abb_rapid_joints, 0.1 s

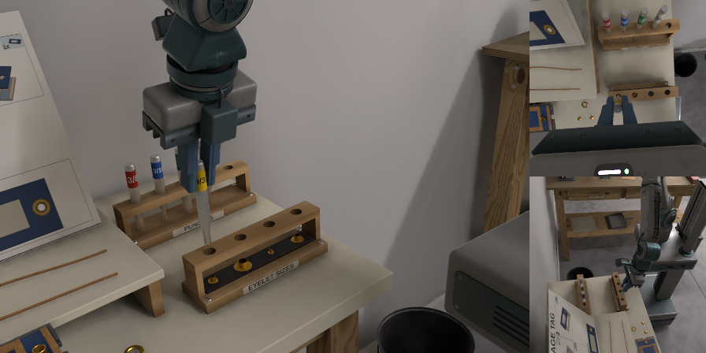R joints -29 29 42 105 -44 53 89, 358 426 165, 28 2 -96, 7 -100 0, 14. Torso joints 538. Camera -175 662 448, 76 -47 -45, -55 -83 -6
MoveAbsJ [-28.7,29.4,41.9,105.3,-43.9,52.6,89.1], vmax, fine, tool0;
g_MoveTo 13.8;
Set_torso [537.7];

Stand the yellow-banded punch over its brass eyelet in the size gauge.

MoveAbsJ [-29.4,30.3,40.9,106.0,-45.1,51.3,90.3], vmax, fine, tool0;
g_MoveTo 0.0;
